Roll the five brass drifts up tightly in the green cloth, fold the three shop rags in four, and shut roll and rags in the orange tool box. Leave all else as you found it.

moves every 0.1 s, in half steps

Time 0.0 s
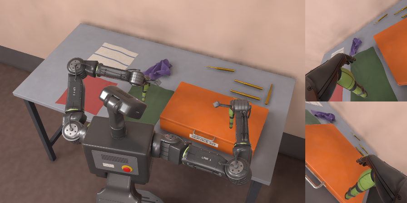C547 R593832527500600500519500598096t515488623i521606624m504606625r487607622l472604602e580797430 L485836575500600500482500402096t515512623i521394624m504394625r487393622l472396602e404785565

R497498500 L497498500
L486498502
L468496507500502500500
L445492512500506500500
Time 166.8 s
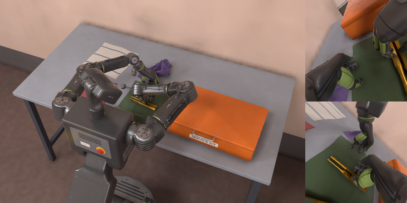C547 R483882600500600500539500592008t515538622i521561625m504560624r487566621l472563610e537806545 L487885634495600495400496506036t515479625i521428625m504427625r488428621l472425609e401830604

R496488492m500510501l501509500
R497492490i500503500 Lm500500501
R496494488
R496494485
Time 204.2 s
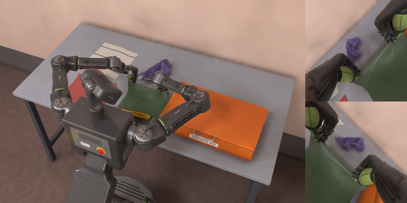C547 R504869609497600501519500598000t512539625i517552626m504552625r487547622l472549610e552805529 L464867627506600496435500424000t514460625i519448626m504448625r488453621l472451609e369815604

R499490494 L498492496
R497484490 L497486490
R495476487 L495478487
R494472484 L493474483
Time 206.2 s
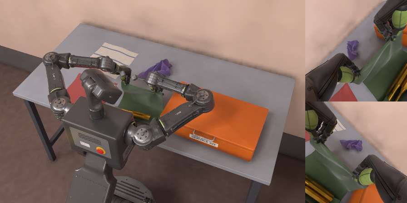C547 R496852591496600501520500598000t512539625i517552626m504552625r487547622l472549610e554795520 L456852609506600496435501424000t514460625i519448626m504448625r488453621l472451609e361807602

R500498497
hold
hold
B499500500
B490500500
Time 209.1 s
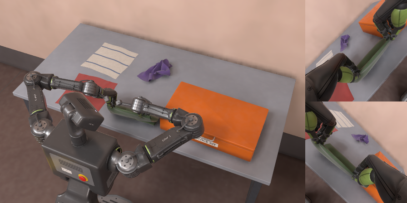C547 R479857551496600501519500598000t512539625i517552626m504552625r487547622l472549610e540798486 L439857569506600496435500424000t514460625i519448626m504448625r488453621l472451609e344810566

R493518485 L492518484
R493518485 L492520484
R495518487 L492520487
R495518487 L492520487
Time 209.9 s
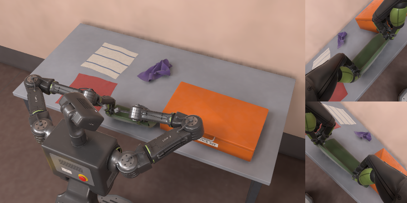C547 R477866547497600501520500598000t512539625i517552626m504552625r487547622l472549610e540803487 L436867564506600496435500424000t514460625i519448626m504448625r488453621l472451609e343815566

R495520489 L494520488
R495520489 L494522488
R495522489 L495524489
R497522490 L496522492e500504500
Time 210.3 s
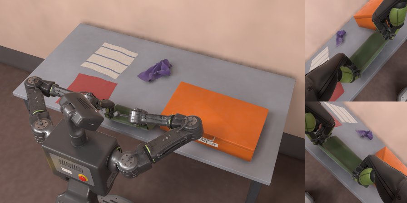C547 R476871545497600500520500598000t512539625i517552626m504552625r487547622l472549610e540805489 L435872562506600496435500424000t514460625i519448626m504448625r488453621l472451609e342818566

R497520493 L496520492e500502500
R497516493 L496516492e498510499
R499512494 L497512493
R501508496 L498506496
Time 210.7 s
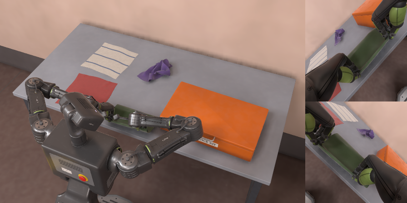C547 R475875544497600501519500598000t512539625i517552626m504552625r487547622l472549610e540807489 L434876560506600496435500424000t514460625i519448626m504448625r488453621l472451609e342820566

L500504497
hold
R501498498
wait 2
R500500497 L498498496499500502500
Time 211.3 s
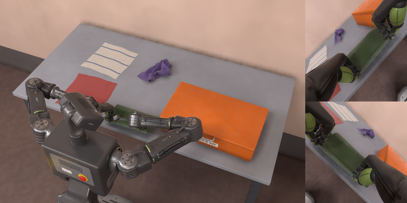C547 R475875543497600501519500598000t512539625i517552626m504552625r487547622l472549610e540808489 L434877560506600496435500424000t514460625i519448626m504448625r488453621l472451609e342820566

R499502494 L496500495
R497504493499500502500 L497502493
R497504493497500500500 L497504490497500500500
R499506492 L495506489
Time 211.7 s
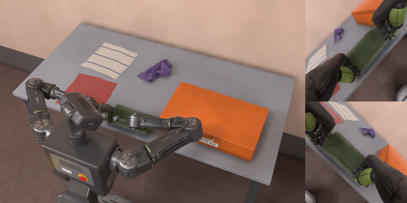C547 R474877542496600499519501598000t512539625i517552626m504552625r487547622l472549610e540809490 L434878559505600494436499424000t514460625i519448626m504448625r488453621l472451609e342820566

R499506492497500500500 L495506489497500500500
R497506490 L495504489
R497506490497500500500 L494504491498500503500
R497508490 L492506490
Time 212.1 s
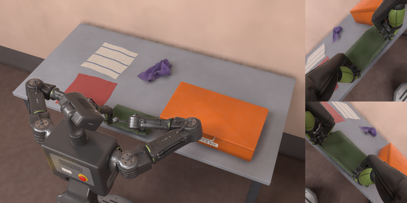C547 R474878541496600498519503598000t512539625i517552626m504552625r487547622l472549610e540810490 L433879557504600492436497424000t514460625i519448626m504448625r488453621l472451609e342821566

R496506492497500500500 L495506489497500500500
R496506492 L495504489497500500500
R497504493 L496502492
R499502494498500499500 L495502494
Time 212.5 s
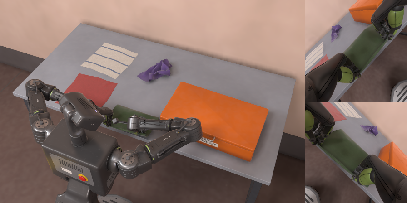C547 R473880539496600496519504598000t512539625i517552626m504552625r487547622l472549610e540811491 L432880555504600491436495424000t514460625i519448626m504448625r488453621l472451609e342822566

R499502494 L496502495499500502500
hold
hold
hold
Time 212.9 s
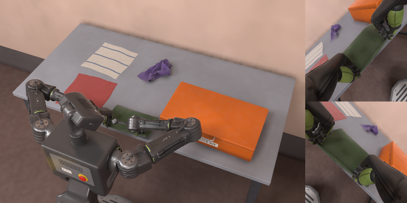C547 R473881539496600496520505598000t512539625i517552626m504552625r487547622l472549610e539811491 L432881555503599490436494424000t514460625i519448626m504448625r488453621l472451609e342822565

R500500497499500502500 L498500496
R500502497497500500500 L496502492499502502500
R501502496497500500500 L496502492
R499502494497500500500 L496502492496500502500
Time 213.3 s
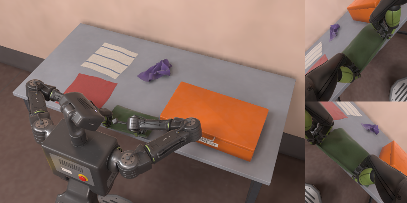C547 R473881539495600494520507598000t512539625i517552626m504552625r487547622l472549610e539811491 L431881554502599489435493424000t514460625i519448626m504448625r488453621l472451609e342823565

R499504494497500500500 L496504492
R499504494497500500500 L496502492498500503500
hold
hold
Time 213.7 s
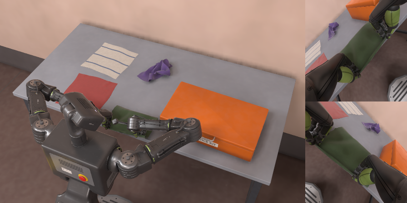C547 R472882538495600493519508598000t512539625i517552626m504552625r487547622l472549610e539812491 L431882552501599487435491424000t514460625i519448626m504448625r488453621l472451609e342823566

R501498498 L498500499
hold
L498498499
R499496494t504515494i503494498m500503500r499510502l497509502 L498496496t503482492i501509496m501499498r499494501l498494501
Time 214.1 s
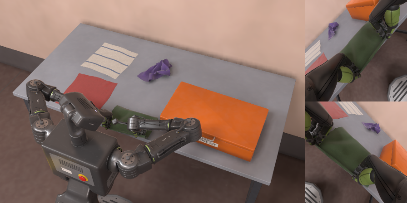C547 R472882538495600492519508598000t512539625i517552626m504552625r487547622l472550610e539812491 L431882552501599487435491424000t514460625i519448626m504448625r488453621l472451609e342823566

R497494490t503488500i503516502m500517501r498526503l497525503e499488502 L496494495t501504498i502490501m500487500r499485501l498483501
R496492488t502468500i503532500m500534500r500538500l501535500e500488500 L493492493t500519499i501480500m500480500r499478500l500476500
R495490487t501462500i501535498m500530500r500527499l502529497 L493490493t500522500i500478500r500483500
R497488490t500475499i501523498r502513498 L496488495i500482498m500488500r501491499
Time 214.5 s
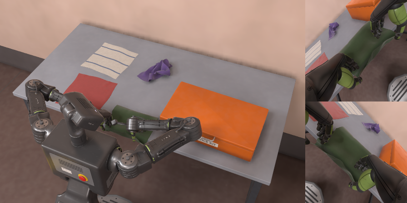C547 R472881536495600492520508598060t515509625i521584626m504584626r486583623l471585610e539810491 L429881551501599488435491424033t515478625i521430627m504429625r487431622l472428610e342822565

R498488496m500507499r501507499l502508498 L497486498t500507500i500492498m500495500r501493500l501494499
R498486499r501505499l502502500 L496486499i500498499
R498486499l501501500 L497486500r500496500
R500486497l500501500 L497484500
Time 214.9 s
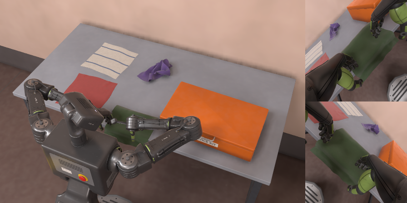C547 R471878536495600492519508598069t515505624i521589626m504588625r488589622l473589609e539809491 L429878551501599488435491424041t515481624i521425625m504426625r488426622l472423609e341821565

R500484497t500501500 L497484500
R500482497 L497482500
R501482498 L497482500
R500482500 L496482499
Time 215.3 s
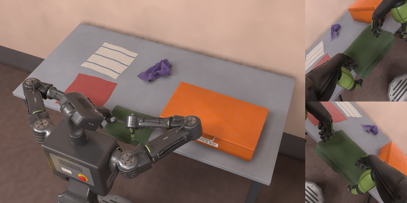C547 R471875536495600493519508598068t515505624i521589626m504588625r488589622l472590609e539807490 L428875552501599488435491424041t515481624i521425625m504426625r488425622l472423609e339819565

R500482500 L497480500
R500480500 L496478502e496482499
R501478498 L496478502
R500480497 L497480500
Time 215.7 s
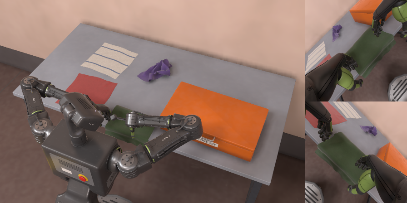C547 R472871536495600492520508598068t515505624i521589626m504588625r488589622l472590609e540804489 L427871552501599487435491424041t515481624i521425625m504426625r488425622l472423609e338816564

R500482497 L499482502
R500486500 L498486503
R500490500 L499490502
hold
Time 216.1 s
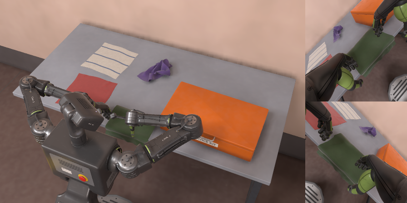C547 R471868536495600493519508598068t515505624i521589626m504588625r488589622l472590609e540803489 L427868553501599487435491424041t515481624i521425625m504426625r488425622l472423609e337814564

hold
hold
L498498499
R499496504 L494494508502504497500
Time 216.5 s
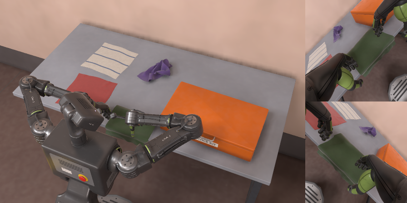C547 R472868536495600492520508598068t515505624i521589626m504588625r488589622l472590609e540803489 L427868553501599488435491425041t515481624i521425625m504426625r488425622l472423609e337814564

R498494513501502498500 L489490519503510495500
R498494523501504498500e490492515 L481490533505516493500
R498494530501506498500e487490518 L476488544507520490500
R497494532503506500500 L477488547508520489500
